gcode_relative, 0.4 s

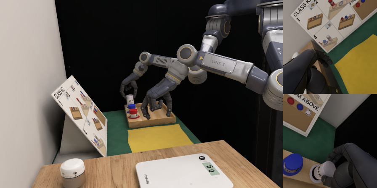R 576 -294 102, 0 0 -100, 98 -21 0, 33, tips 15 21 124, 24 69 125, 6 70 125, -10 43 56, -22 42 51. L 516 180 144, 0 0 -100, -100 9 0, 60, tips 15 -10 125, 24 -84 125, 6 -84 125, -10 -40 66, -21 -39 59. Base. Camera 681 945 422, -14 -96 -24, -99 16 -7

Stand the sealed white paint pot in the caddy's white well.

T1 G91 G1 X-0.5 Y1.2 Z-16.2 A0.0 B0.0 C0.0 S18.4
T2 G91 G1 X-0.1 Y0.3 Z0.0 A0.0 B0.0 C0.0 S59.8
